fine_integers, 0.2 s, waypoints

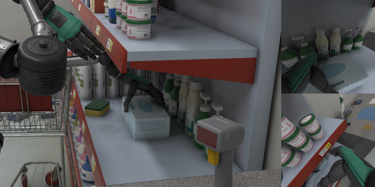R 389 -40 337, 56 59 -58, 48 -80 -36, 96, tips 15 -12 123, 21 106 124, 4 106 125, -13 107 122, -28 104 102. L 599 89 67, 5 -55 -83, -100 1 -7, 96, tips 16 20 118, 21 -108 123, 4 -106 125, -13 -111 120, -28 -118 91. Camera 257 -1188 564, 23 92 -32, 97 -24 3
38881,-3964,33683,-23539,-4269,-10010,9600,1492,-1202,12307,2112,10563,12425,393,10631,12533,-1256,10666,12163,-2814,10435,10224,59916,8917,6684,18853,-19431,6350,9600,1598,1990,11824,2122,-10808,12323,392,-10626,12492,-1275,-11078,11962,-2847,-11798,9146

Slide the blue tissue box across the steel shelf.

38910,-4018,33672,-23534,-4268,-10009,9600,1492,-1200,12307,2112,10562,12425,393,10631,12533,-1256,10666,12164,-2815,10434,10224,57746,4474,6546,18816,-19390,6270,9600,1544,1083,12123,2022,-9711,12671,392,-10177,12581,-1279,-10967,12017,-2864,-11758,9184
